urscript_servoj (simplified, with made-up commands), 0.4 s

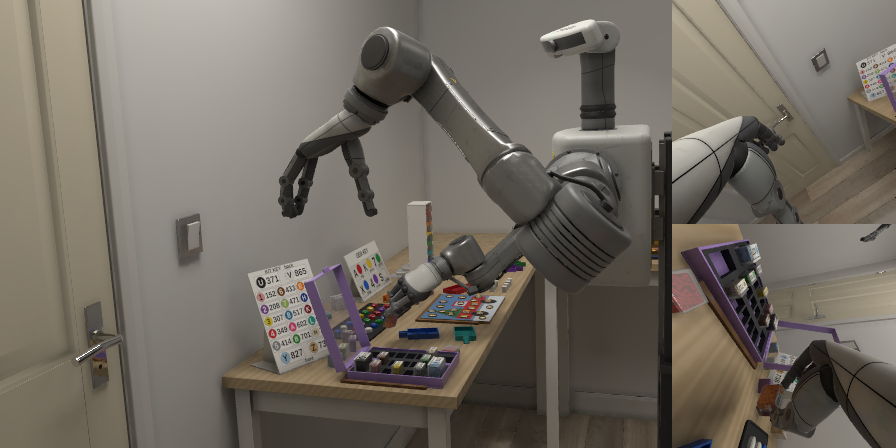R joints 24 66 -66 124 -19 -29 25, 546 -194 86, 73 -6 -69, 23 96 16, 17, tips 15 28 134, 16 74 135, 7 49 68, -11 47 60. L joints -18 85 62 129 96 -96 32, 394 515 455, 0 0 -100, -100 0 0, 104, tips 9 10 133, 25 -112 135, 7 -113 135, -11 -113 131. Torso joints 750. Base. Camera -41 1554 609, 38 -91 -16, -93 -37 -6
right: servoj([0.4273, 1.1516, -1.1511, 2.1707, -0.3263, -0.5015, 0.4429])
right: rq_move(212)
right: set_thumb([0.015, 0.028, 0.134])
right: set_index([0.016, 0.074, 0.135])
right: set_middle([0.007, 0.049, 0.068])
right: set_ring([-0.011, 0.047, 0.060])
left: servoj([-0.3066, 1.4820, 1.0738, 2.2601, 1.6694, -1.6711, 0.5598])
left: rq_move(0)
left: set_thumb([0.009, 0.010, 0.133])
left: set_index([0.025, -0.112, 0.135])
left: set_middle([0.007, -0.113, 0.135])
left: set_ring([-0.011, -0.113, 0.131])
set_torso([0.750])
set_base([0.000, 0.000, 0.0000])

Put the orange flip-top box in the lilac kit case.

right: servoj([0.5248, 1.0321, -1.2852, 2.2060, -0.3350, -0.5022, 0.3462])
right: rq_move(250)
right: set_thumb([0.015, 0.038, 0.131])
right: set_index([0.018, 0.064, 0.132])
right: set_middle([0.007, 0.048, 0.068])
right: set_ring([-0.011, 0.046, 0.060])
left: servoj([-0.3056, 1.4829, 1.0758, 2.2590, 1.6715, -1.6724, 0.5602])
set_base([0.000, 0.000, 0.0001])
